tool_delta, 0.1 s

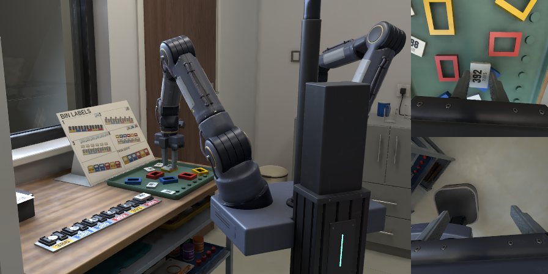R 434 300 1625, 0 100 0, 94 0 34, 110. L -136 459 1558, 0 100 0, 82 0 -57, 33. Base. Camera 523, 0 22 98, 100 0 0

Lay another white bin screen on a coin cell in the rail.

R500500500500500500500 L443512500500500500490 B500500500
